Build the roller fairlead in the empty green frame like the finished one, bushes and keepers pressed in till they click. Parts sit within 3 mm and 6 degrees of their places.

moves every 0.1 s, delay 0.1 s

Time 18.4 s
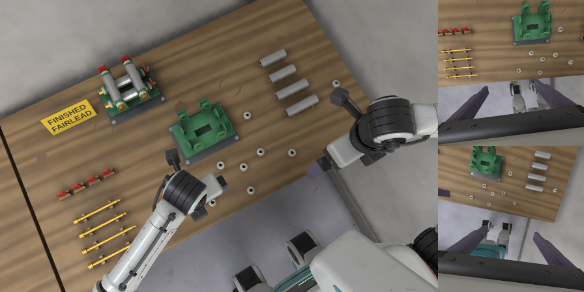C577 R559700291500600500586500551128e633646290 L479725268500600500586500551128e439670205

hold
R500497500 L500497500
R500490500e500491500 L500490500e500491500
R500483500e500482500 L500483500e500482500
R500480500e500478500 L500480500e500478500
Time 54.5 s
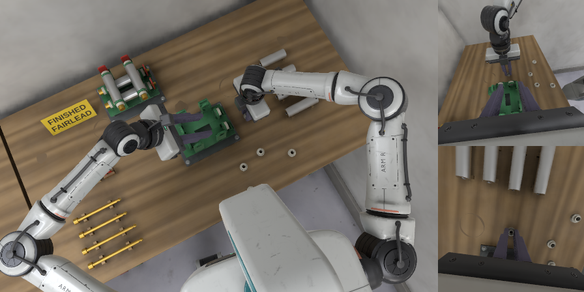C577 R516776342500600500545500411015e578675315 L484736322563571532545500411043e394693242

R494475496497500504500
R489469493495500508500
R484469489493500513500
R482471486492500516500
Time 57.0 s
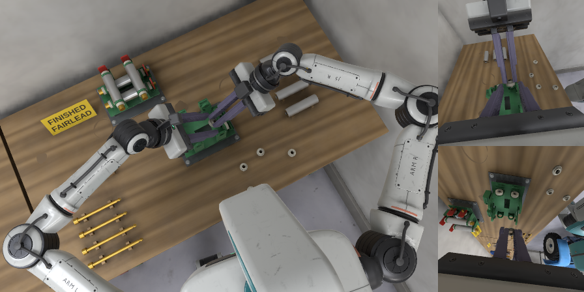C577 R490737325437571469545501411015e599682313 L488741324563571532545500411043e397695245

L500500500500500500460
L500500500500500500460
L500500500500501500460
hold
L500500500500500500468
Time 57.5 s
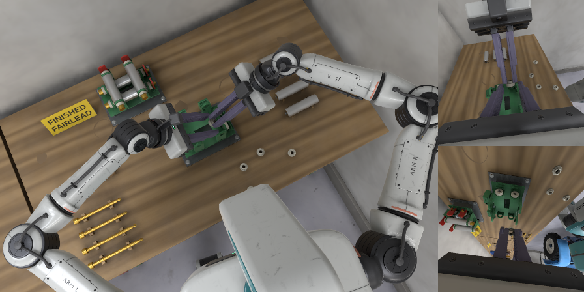C577 R490737325437571469545501411015e599682313 L488741324563571531544500410023e397695246

hold
hold
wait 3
R500500500500500500518
hold
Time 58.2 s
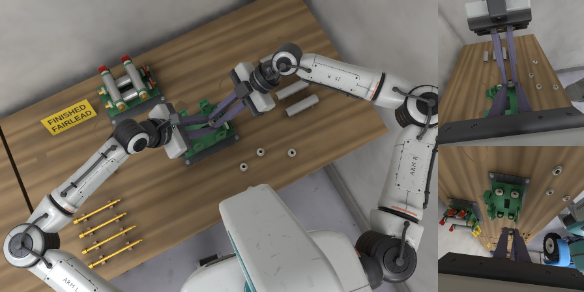C577 R490737325437571468545501411015e599682313 L488741324563571531544500410022e397695246

hold
hold
R502497501
R507492504
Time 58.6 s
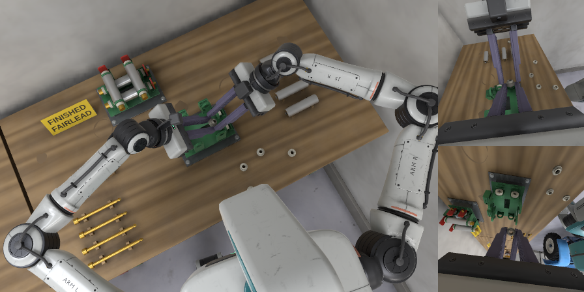C577 R490737325437571468545501411033e600681313 L488741324563571531545500410022e397695245

R513492503501500498500 L497502499
R516497499503500495500 L493507497500500501500
R516508491505500490500e503483496 L487511496498500504500
R515519484507500486500e497479497 L483512497496500509500
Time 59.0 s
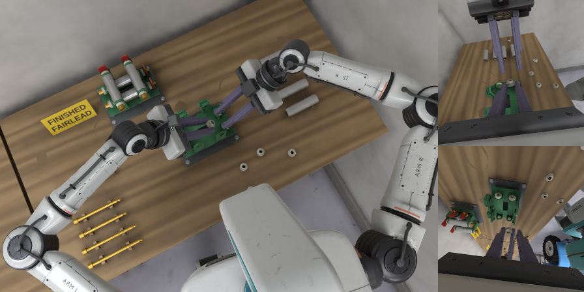C577 R496736324443577472545501411033e602677311 L485744323561573531545500410022e396695244

R514527479508500483500 L480511499494500513500
R515529478508500483500 L478510500492500515500
R516529478509500483500 L476510500491499517500e511480515
R516530478509500482500 L476510500491499517500
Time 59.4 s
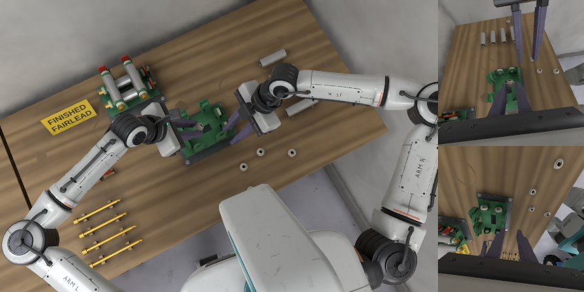C577 R503748314464592482545501411033e598669310 L476748323544587522545500411022e399689249

R516531478509500482500 L475510500491500517500
R516532479509500483500e465481501 L475510500491500517500
R515531480508500484500e460483500 L475510500492500517500
R514530482507500485500e460490500 L475508500492500517500
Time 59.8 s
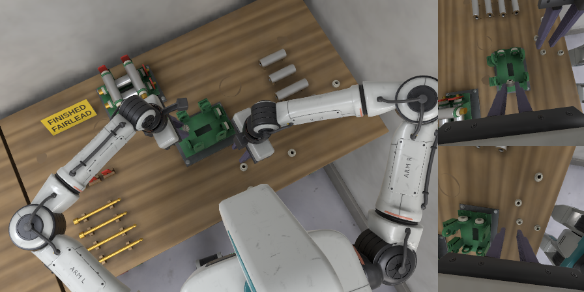C577 R509762305489599495545500411033e584661311 L465752323520597510545500411022e406683256

R510527487505500489500 L478510500492500516500
R506522493503500494500 L483512501494500513500
R502515497 L490519501496500509500
R500507499 L498526502
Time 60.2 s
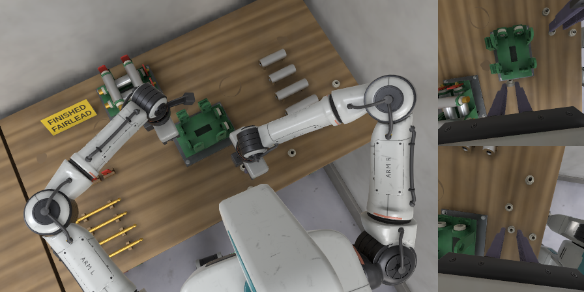C577 R512772301500600500545500411033e573662311 L457758323501600500545500411022e413682262

L503525503500500502500
L506515503
L506507503500500500500
hold
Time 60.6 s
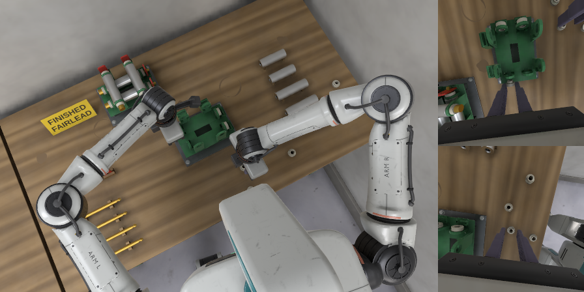C577 R512772301500600500545500411033e573662311 L459766324499600500545500411022e415686265

hold
hold
R499505499 L502500501
R499511499 L505501502
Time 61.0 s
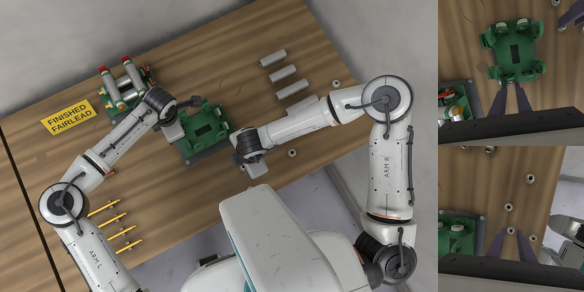C577 R512773301500600500545500411033e573662312 L460766324500600500545500411022e416686265

R499513499 L506501503500499499500
R500511500500500500468 L507501503
R500506500 L508500504501500499500e504496502
R500502500 L511500505502501498500e504498503
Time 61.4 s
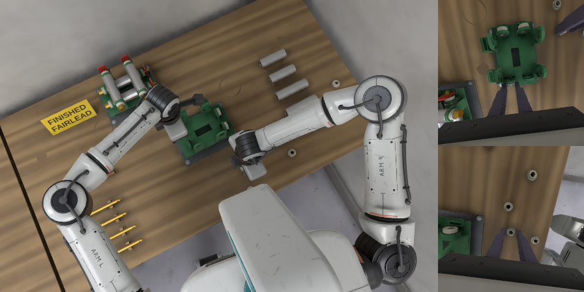C577 R512777301500600500546500411033e571665312 L461766325500600500546500411022e417686266

L514499507e504500502
L516500508502500496500
hold
hold
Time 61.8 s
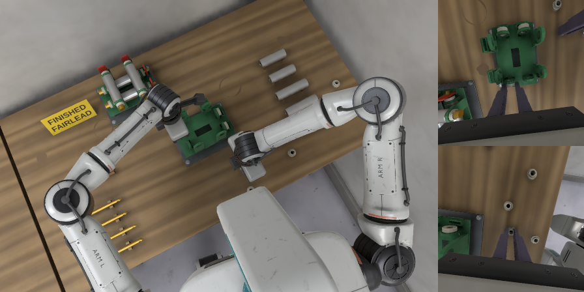C577 R511777300500600500546500411015e571665312 L461766325500600499546499411023e418686267

L511500506503501497500
L507500503502501498500
L503500501
L500500499501501499500
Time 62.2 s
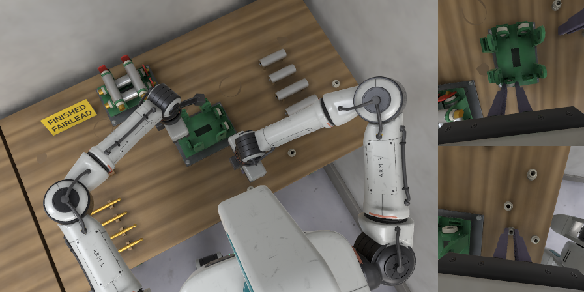C577 R512777301500600500545500411015e571665312 L461766325499600500546500411022e418686266

L499500499
R500501500 L499500499
hold
L498500499500500500500
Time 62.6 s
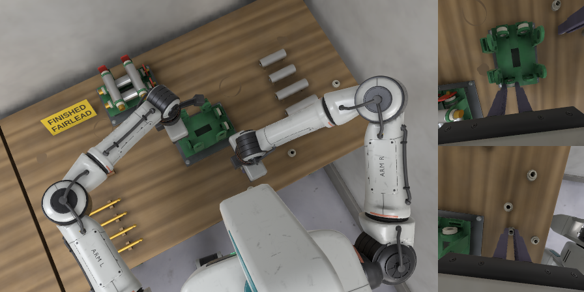C577 R512777301500600500545500411015e571665312 L461766325500600501546500411022e417686266

hold
L500500500
hold
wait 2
R499493500 L499500499500500500514
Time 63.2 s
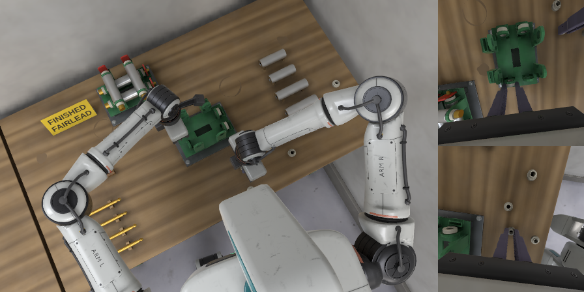C577 R512777301500600500545500411015e571665312 L461766325500600501546500411022e417686266

R498484501499500501500
R496474503497500504500
R493469505495500509500
R489469509493500513500
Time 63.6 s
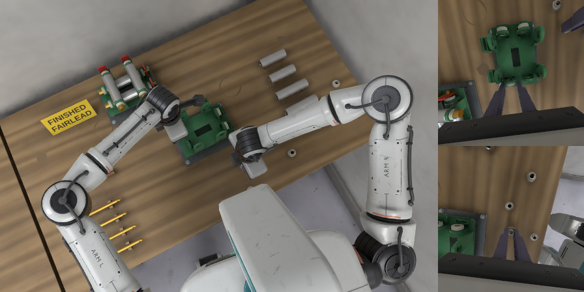C577 R510769302495600497545500411015e580662311 L461766325500600500546500411036e417686265

R487471511492500516500 L500499501500500500506
R486471512491500517500 L498492500
R486471512491500517500 L497482498500500499500
R486471511491500517500 L500473495501500497500
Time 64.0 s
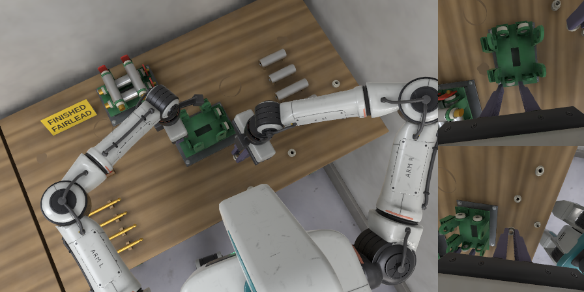C577 R505756307472595486545500411015e596668310 L461764325500600501546500411042e416685264

R486471512492500517500 L505468492503500493500
R486470512492500517500e519515497 L512469490506500489500
R487470512491500517500 L518475488508500485500
R488473510492500515500 L521481488508501483500e474503474
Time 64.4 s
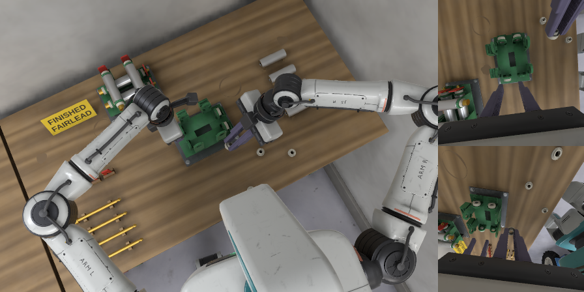C577 R500744311452584476545500411015e604674309 L463752322510599506546501411042e409682259

R489480508494500512500 L521485488508501482500e476506474
R489492503496500507500 L522486488508500482500
R489502498498500503500 L521486487509500482500
R493504498 L521486487509500482500
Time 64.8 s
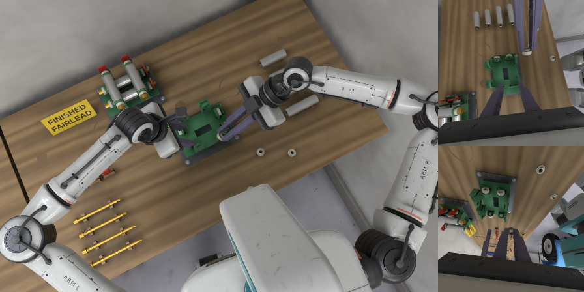C577 R494736315438571468546500411015e606680310 L474744316538590520546500411042e396686245

R498502499 L521486487508500483500
L520487489507501484500
L518488492506501487500
L516492498504500491500
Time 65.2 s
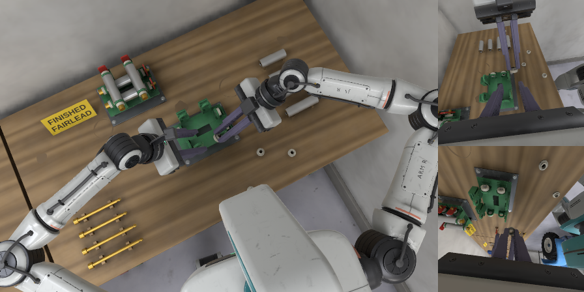C577 R493737314437571468545500411015e606680310 L482738311559575530545500411042e391692235

L515496503502500496500
L510498503
R500500500500500501500
L500500500500500499500
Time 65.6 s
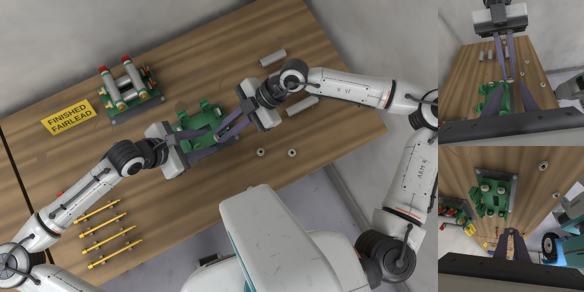C577 R493737314437571468545500411015e606680310 L487736311563571532545500411042e392692237

hold
R500500500
hold
hold
hold
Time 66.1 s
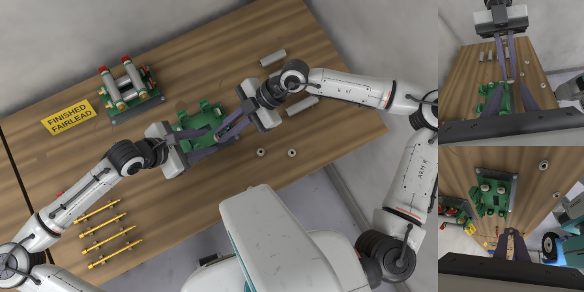C577 R493737314437570468545500411015e606680310 L487736311563571532545500411042e391693237

L501500500
hold
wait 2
L502503501
L505506503500500501500
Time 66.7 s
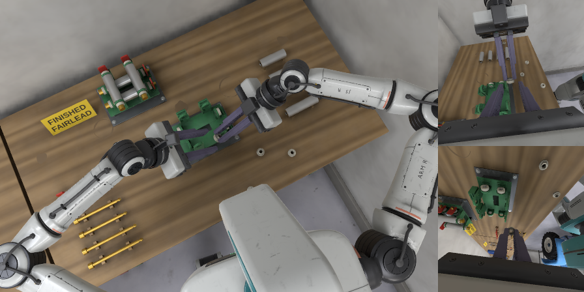C577 R493737314437570468545500411015e606680310 L488736311563571532545500411042e392693237

L507509504
L508509504e504498508
L508509503e504499507
L506506503
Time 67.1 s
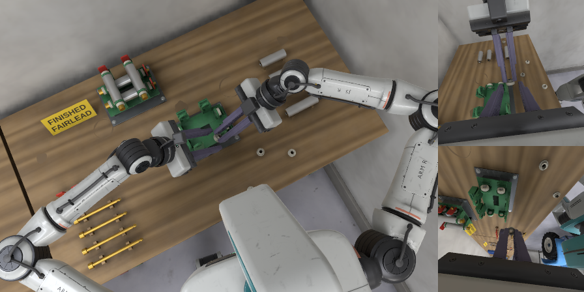C577 R493737314437571468545500411015e606681310 L491740313563571532545500411042e393693240

L503504502
hold
hold
L500499500500500500460
L500499500500500500460
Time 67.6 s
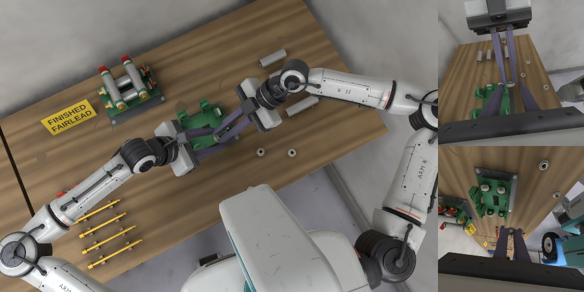C577 R493737314437570468545500411015e606680310 L492741313563571532545500411042e394693241

L500500500500500500460
hold
hold
L500500500500500500476
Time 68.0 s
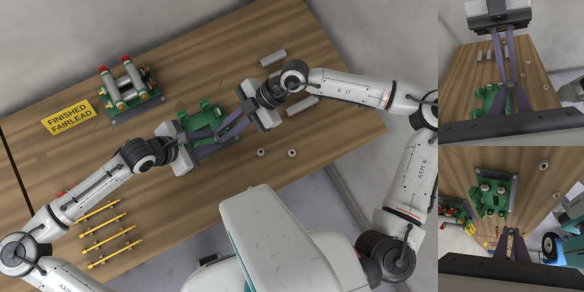C577 R493737314437570468545500411015e606680310 L492741313563571532545500411023e394693241

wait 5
R500500500500500500517
hold
hold
hold
hold
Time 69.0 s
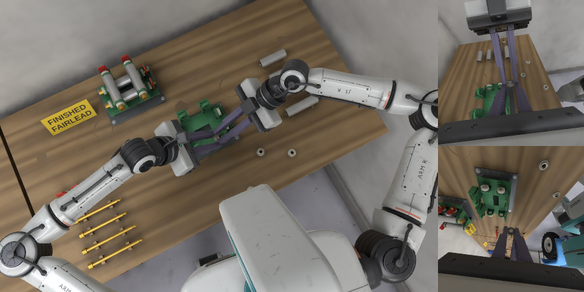C577 R493737314437570468545500411032e606680310 L492741313563571532545500411023e394693241

hold
R503497502
R508492504
R514492505501500497500 L497502499500500501500
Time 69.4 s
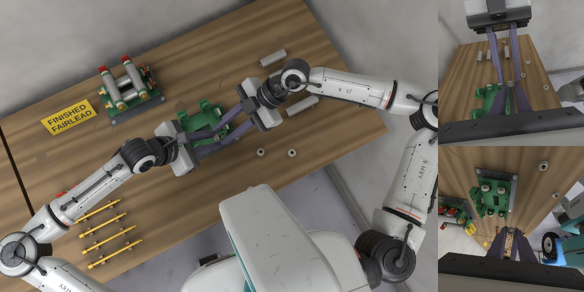C577 R495735315437571468545500411032e607680309 L492741313563571532545500411023e394693241

R518499504503500494503 L493507497
R520510502505500490500 L488509496498500504500
R522522499507500486500 L484508497496500508500
R523529497508500483500 L481507499493500512500
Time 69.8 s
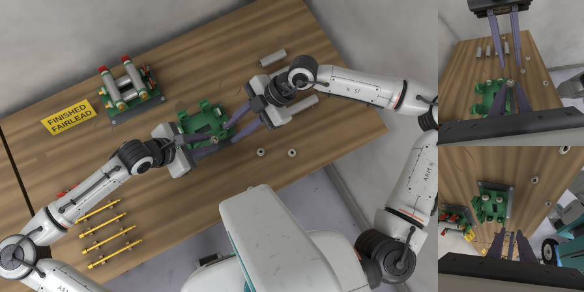C577 R503739316448581473545500411035e609676308 L487744312558576530545501411023e393693240

R524531497509500483500e490483500 L479506499492500515500
R524531497509500483500 L478505500492500517500
R524530497509500482500 L477505500491500518500
R524530498509500482500 L477506499491500517500
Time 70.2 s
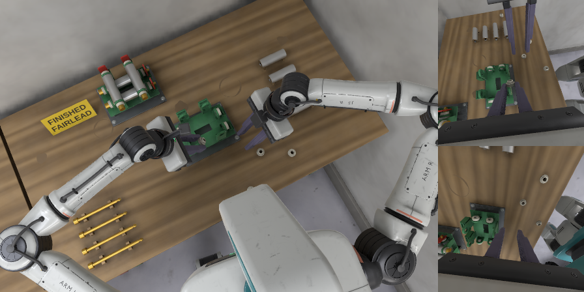C577 R514753314471594485545500411035e604670308 L478747312538591519545500411023e398686247

R524529498509500483500 L477507499491499517500
R523529497509500484500 L477510499492499517500e517485518
R520528497508500485500 L477514499492500517500e518488518
R515525498505500489500 L479518500492500515500e517494517
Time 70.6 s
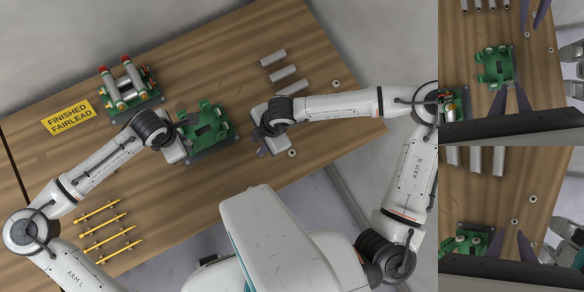C577 R523766313494600498545501411035e595666310 L468751312514599507545500411023e405680254

R508522499502500494500 L484521500493500513500
R503515500501500498500 L491524501496500509500
L498528502
R499501499 L503525502500500501500
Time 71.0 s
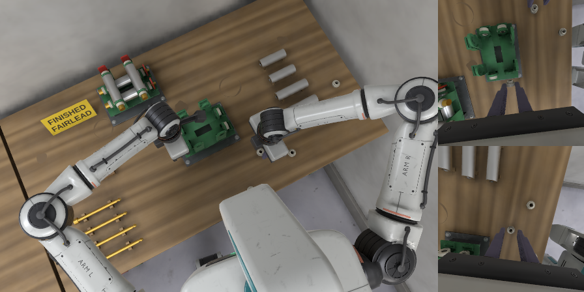C577 R526772313500600500545500411035e591668312 L463762312500600500546500411023e410683260

L506515503
L506507503
hold
hold
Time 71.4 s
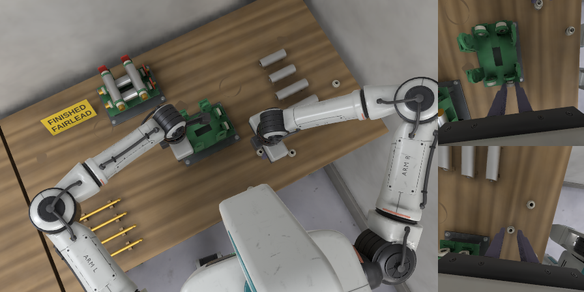C577 R526772313500600500545500411035e591668312 L465766313500600500546500411023e412685262

hold
R500505500 L502500501
R500511500 L505501503500501500500
R499513500e499512504 L506501504
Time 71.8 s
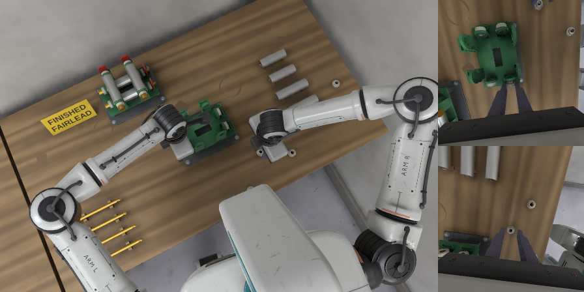C577 R525774313500600500545500411035e590669312 L466766314500600500545500411023e413685262

R500511500500500500465e501515504 L507500504500500499500
R500506501 L508500504501500498500
L511500505
R501501500 L514500507502500497500
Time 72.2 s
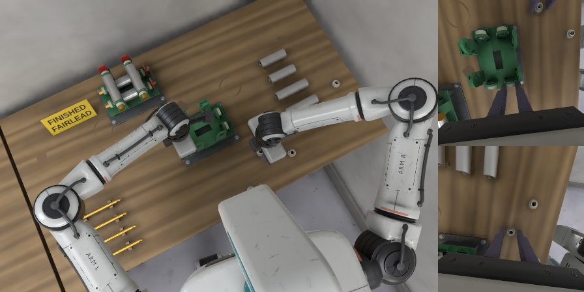C577 R525777313500600500545500411035e591673313 L467767314500600500545500411023e414685264

L517500508
R502501501
hold
L512500506
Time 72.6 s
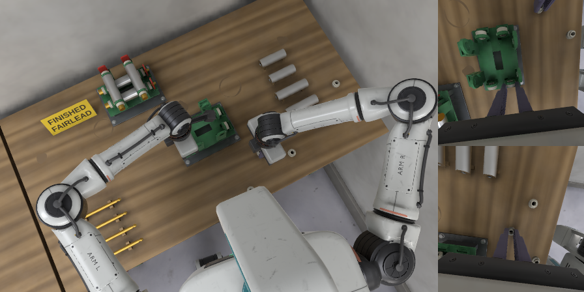C577 R525777312500600500545500411015e591673313 L467767314499600499546500411023e415685264

L507500504502501497500
L503500501
L499500499501501499500
R500501500 L498500499
